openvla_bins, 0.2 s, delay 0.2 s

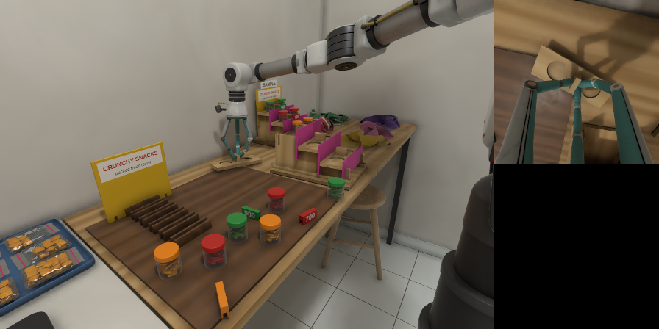R -38 -34 991, -1 94 33, 86 -16 49, 7, tips 0 -14 198, 5 6 196, -5 6 196. Base. Camera 370, -6 -93 -36

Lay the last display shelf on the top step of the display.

129 112 121 128 128 128 0 128 128 128 129 128 128 127 128 128 128 128 128
